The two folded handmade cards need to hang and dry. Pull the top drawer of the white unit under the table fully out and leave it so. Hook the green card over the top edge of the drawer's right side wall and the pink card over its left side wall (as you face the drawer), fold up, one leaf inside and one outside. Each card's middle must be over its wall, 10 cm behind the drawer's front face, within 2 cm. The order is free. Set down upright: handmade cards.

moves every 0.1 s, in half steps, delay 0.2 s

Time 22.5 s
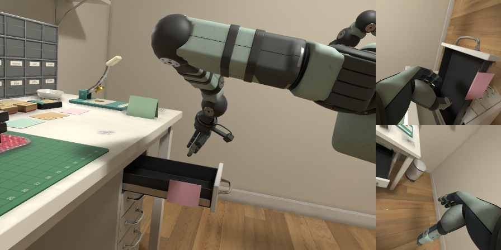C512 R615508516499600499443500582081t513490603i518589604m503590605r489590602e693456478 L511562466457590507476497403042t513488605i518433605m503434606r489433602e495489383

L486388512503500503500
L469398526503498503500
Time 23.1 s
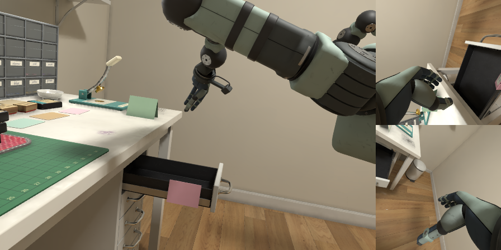C512 R615508516499600499443500582081t513490603i518589604m503590605r489590602e693456478 L501530475455589511477500403042t513488605i518433605m504433606r489433602e499475383

L416484575503500503500e512508558
L415494574503500503500
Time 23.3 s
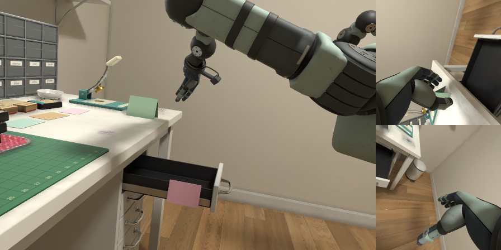C512 R615508516499600499443500582081t513490603i518589604m503590605r489590602e693456478 L493527483454588512477501403042t513488605i518433605m504433606r489433602e499475387

L418498571505500504500
L424500565
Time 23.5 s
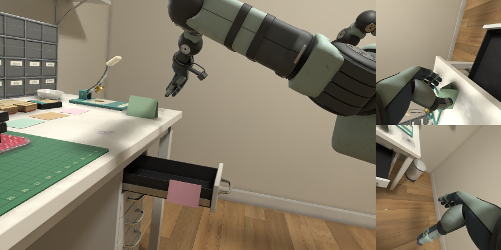C512 R615508516499600499443500582081t513490603i518589604m503590605r489590602e693456478 L484526491454588512477501403042t513488605i518433605m504433606r489433602e501476394

L434500557503498503500
L446500546503498503500
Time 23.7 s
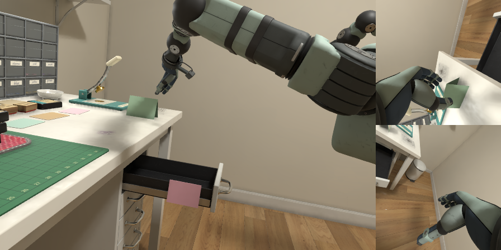C512 R615508516499600499443500582081t513490603i518589604m503590605r489590602e693456478 L477526496453587513477502403042t513488605i518433605m504433606r489433602e502476397

L460498534
L478498516
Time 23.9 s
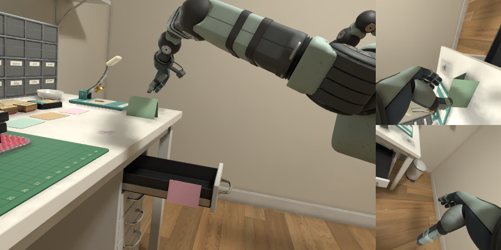C512 R615508516499600499443500582081t513490603i518589604m503590605r489590602e693456478 L469527503453587514477503403042t513488605i518433605m504433606r489433602e507478408

L493498504
hold
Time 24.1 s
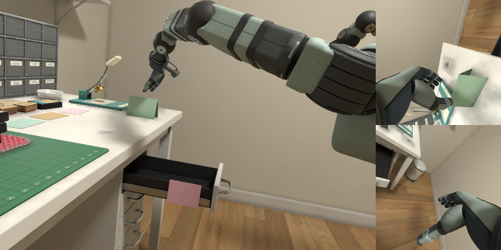C512 R615508516499600499443500582081t513490603i518589604m503590605r489590602e693456478 L467527505452587514477503403042t513488605i518433605m504433606r489433602e508479411

hold
hold
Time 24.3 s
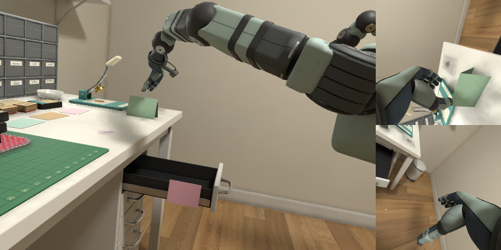C512 R615508516499600499443500582081t513490603i518589604m503590605r489590602e693456478 L466527505452587514477503403042t513488605i518433605m504433606r489433602e509479412

hold
L501500496
hold
L501500496
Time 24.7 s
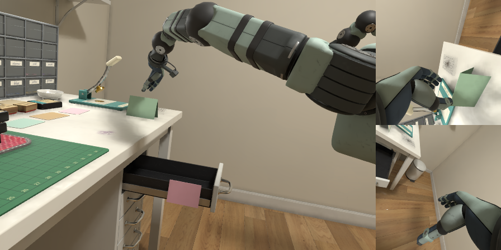C512 R615508516499600499443500582081t513490603i518589604m503590605r489590602e693456478 L466527505452587514477503403042t513488605i518433605m504433606r489433602e509479412

hold
hold
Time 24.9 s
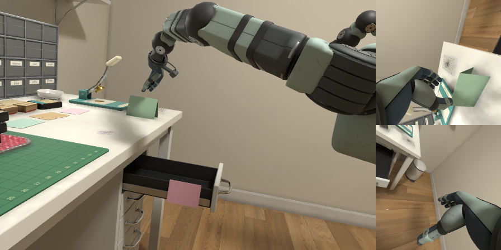C512 R615508516499600499443500582081t513490603i518589604m503590605r489590602e693456478 L466527505452587514477503403042t513488605i518433605m504433606r489433602e509479412

hold
L505514497498498501500t500496500i500503500m500504500r500504500
L507532498496496501500t500495500i500505500m500506500r500505500
